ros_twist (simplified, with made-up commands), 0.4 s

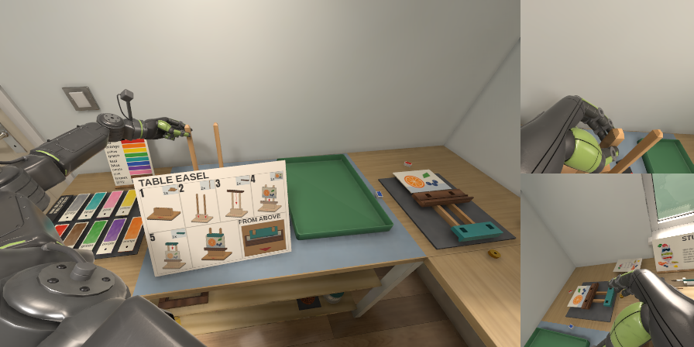R 391 -299 463, 67 51 -54, 57 -82 -5, 96, tips 15 -12 123, 21 106 124, 4 106 125, -13 107 122, -28 104 102. L 530 576 263, 50 -77 -40, -79 -59 17, 10, tips 14 -33 124, 23 -59 125, 5 -59 125, -11 -43 56, -22 -42 51. Base. Head 29 41. Camera 95 42 628, 66 36 -66, 48 -88 0

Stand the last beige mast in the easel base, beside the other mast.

right_twist: {linear: {x: 0.000, y: 0.000, z: 0.000}, angular: {x: 0.00, y: 0.00, z: 0.00}}
right_gripper: {position: 0.096}
right_thumb: {thumb_x: 0.000, thumb_y: 0.000, thumb_z: 0.000}
right_index: {index_x: 0.000, index_y: 0.000, index_z: 0.000}
right_middle: {middle_x: 0.000, middle_y: 0.000, middle_z: 0.000}
right_ring: {ring_x: 0.000, ring_y: 0.000, ring_z: 0.000}
right_little: {little_x: 0.000, little_y: 0.000, little_z: 0.000}
left_twist: {linear: {x: 0.000, y: 0.000, z: 0.000}, angular: {x: 0.00, y: 0.00, z: 0.00}}
left_gripper: {position: 0.017}
left_thumb: {thumb_x: -0.003, thumb_y: 0.073, thumb_z: 0.023}
left_index: {index_x: 0.003, index_y: -0.037, index_z: 0.010}
left_middle: {middle_x: 0.000, middle_y: -0.047, middle_z: 0.018}
left_ring: {ring_x: 0.000, ring_y: 0.000, ring_z: 0.000}
left_little: {little_x: 0.000, little_y: 0.000, little_z: 0.000}
cmd_vel: {linear: {x: 0.000, y: 0.000}, angular: {z: 0.000}}
head: {pan: 0.00, tilt: 0.00}
